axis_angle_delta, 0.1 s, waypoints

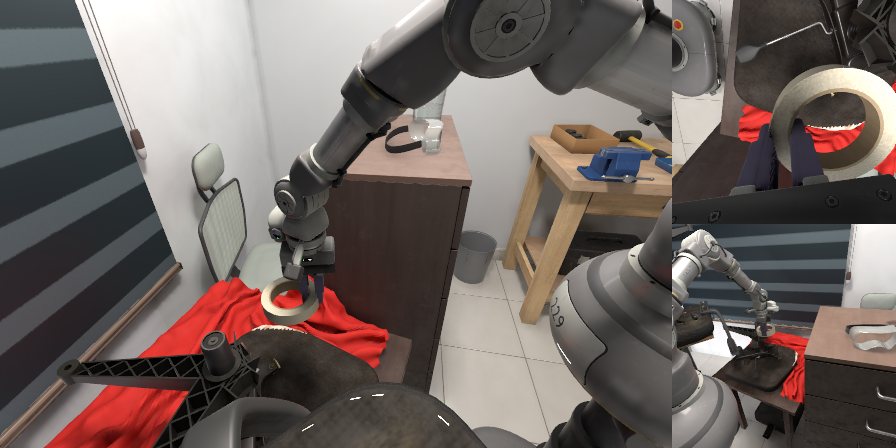R 591 -19 986, 0 0 -100, 97 25 0, 17. Camera 426 416 1434, 21 -82 -53, -97 -22 -4

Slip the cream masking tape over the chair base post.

position: 2.3 2.8 2.4; rotation: 0.09 0.00 1.00 3.5; gripper: 0.0
